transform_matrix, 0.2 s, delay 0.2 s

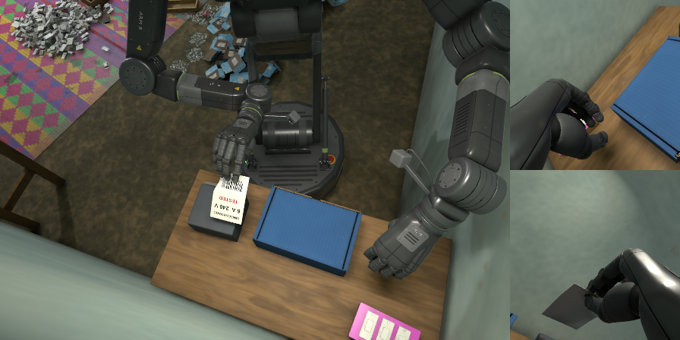R 464 -89 173, 89 -25 -37, 36 -10 93, 0, tips 15 42 124, 22 52 126, 4 54 125, -12 49 120, -28 49 109. L 616 207 158, -6 -11 -99, -74 67 -3, 13, tips 15 -33 125, 21 -61 125, 4 -61 125, -13 -62 122, -28 -64 109. Base. Camera 763 60 865, -41 -13 -90, -4 99 -13
right matrix: 0.264 0.360 0.895 0.464 0.964 -0.095 -0.247 -0.089 -0.004 0.928 -0.372 0.173; gripper: 0.000; thumb: 0.015 0.042 0.124; index: 0.022 0.052 0.126; middle: 0.004 0.054 0.125; ring: -0.012 0.049 0.120; little: -0.028 0.049 0.109
left matrix: -0.671 -0.739 -0.058 0.616 -0.732 0.673 -0.112 0.207 0.121 -0.032 -0.992 0.158; gripper: 0.013; thumb: 0.015 -0.033 0.125; index: 0.021 -0.061 0.125; middle: 0.004 -0.061 0.125; ring: -0.013 -0.062 0.122; little: -0.028 -0.064 0.109
base: 0.000 0.000 0.000

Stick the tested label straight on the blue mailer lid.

right matrix: 0.289 0.360 0.887 0.495 0.957 -0.102 -0.271 -0.001 -0.007 0.927 -0.374 0.172; thumb: 0.016 0.054 0.120; index: 0.020 0.043 0.122; middle: 0.004 0.050 0.124; ring: -0.012 0.048 0.121
left matrix: -0.671 -0.739 -0.058 0.616 -0.732 0.673 -0.112 0.208 0.122 -0.033 -0.992 0.158; little: -0.027 -0.064 0.109
